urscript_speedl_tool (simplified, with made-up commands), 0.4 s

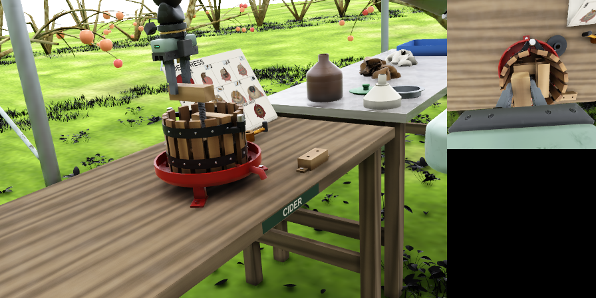R -125 190 1116, 1 100 0, 64 -1 77, 35. Base. Camera 445, -3 30 95, 99 10 0

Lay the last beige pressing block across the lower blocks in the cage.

speedl(in_tool([0.004, -0.006, 0.050, 0.00, 0.01, 0.01]), a=5)
rq_move(196)
set_base([0.000, 0.000, 0.000])
